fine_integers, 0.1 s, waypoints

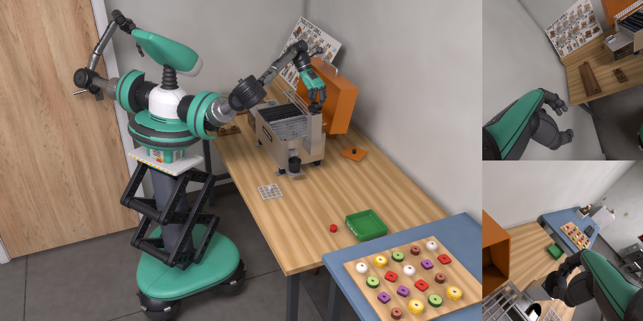R 310 -548 379, 0 0 -100, -35 -94 0, 19, tips 15 28 125, 24 60 125, 6 63 126, -10 43 56, -22 42 51. L 305 367 402, 0 0 -100, -94 34 0, 35, tips 15 -22 124, 24 -72 126, 6 -72 125, -10 -41 66, -22 -39 60. Base. Camera -1174 -1253 1265, 66 48 -58, 57 -82 -4
31009,-54801,37879,-30900,5626,-27,1863,1513,2817,12457,2358,6011,12533,646,6348,12581,-968,4254,5586,-2189,4186,5081,30494,36654,40228,18062,-25662,28,3530,1527,-2155,12434,2375,-7188,12569,631,-7183,12537,-1017,-4062,6630,-2156,-3868,5952,0,0,0

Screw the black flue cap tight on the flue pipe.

31099,-54762,37871,-30883,5601,-22,414,1645,4392,12004,2231,5301,12290,614,5301,12131,-993,4324,5549,-2115,4074,5194,30530,36694,40189,17955,-25734,25,3605,1442,-2036,12448,2471,-7144,12566,627,-7188,12535,-1025,-4061,6479,-2130,-3866,5958,53,-36,-2
